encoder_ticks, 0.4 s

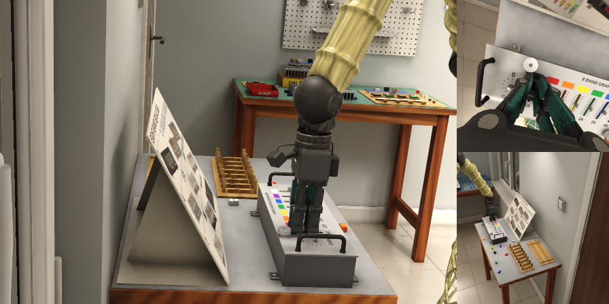R joints 135 6 -12 103 9 -31 34, 731 -369 81, 1 0 -100, -81 -59 -1, 13. Torso joints 602. Camera 1751 52 517, -83 -48 -28, -52 85 7
3580,2115,1916,3223,2147,1693,2438,13,602

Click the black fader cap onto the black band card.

3561,2115,1918,3218,2148,1708,2439,0,601
